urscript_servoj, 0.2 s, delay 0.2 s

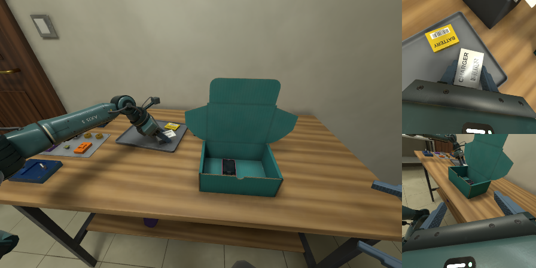R joints -33 45 44 137 -64 60 -72, 326 -248 130, 52 82 -25, 82 -40 40, 110. L joints 74 56 -75 81 -84 58 -28, 599 287 20, 40 -42 -82, -73 -69 -1, 49. Torso joints 266. Base. Camera 115 20 410, 79 19 -58, 23 -97 0
servoj([-0.5798, 0.7770, 0.7605, 2.3978, -1.1084, 1.0505, -1.2565]) # right
rq_move(0) # right
servoj([1.2845, 0.9791, -1.3046, 1.4121, -1.4680, 1.0098, -0.4824]) # left
rq_move(140) # left
set_torso([0.266])
set_base([0.000, 0.000, 0.0000])

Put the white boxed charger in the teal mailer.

servoj([-0.5795, 0.7778, 0.7626, 2.3984, -1.1072, 1.0510, -1.2547]) # right
servoj([1.4488, 0.9730, -1.2989, 1.4089, -1.4166, 1.1717, -0.4660]) # left
rq_move(151) # left
